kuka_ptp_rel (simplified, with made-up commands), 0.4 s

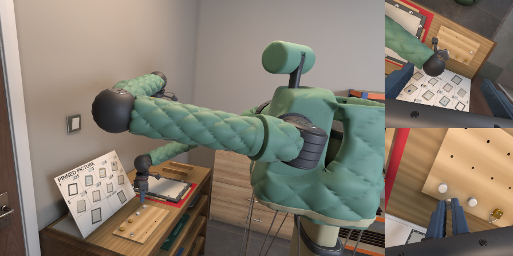R joints 56 40 -78 104 62 -86 34, 710 -136 84, 0 0 -100, -48 88 1, 10. L joints 100 21 -85 110 -79 95 -90, 634 -97 511, 0 0 -100, 0 100 0, 110. Torso joints 857. Base. Camera 317 983 794, 13 -96 -25, -99 -15 6

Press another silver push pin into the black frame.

R: PTP_REL {A1 0.88, A2 6.77, A3 1.04, A4 -4.01, A5 3.43, A6 3.48, A7 -9.97}
R: GRIP(0.3)
L: PTP_REL {A1 0.03, A2 0.09, A3 0.05, A4 0.01, A5 0.06, A6 0.03, A7 -0.07}
SET_torso({t1 -0.8})
